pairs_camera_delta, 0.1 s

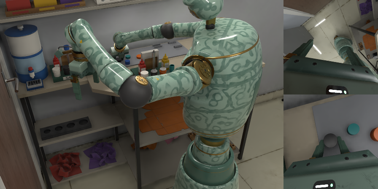R -152 -228 1898, -13 46 88, 93 -25 27, 43. L -195 -25 1062, 3 83 56, 39 -52 76, 110. Base. Camera 889, -3 -83 -56

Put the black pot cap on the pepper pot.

R: position x=+6 y=-13 z=-20 rotation rx=+0.0 ry=+1.3 rz=+0.8 grip=-10 | L: position x=+0 y=+0 z=+0
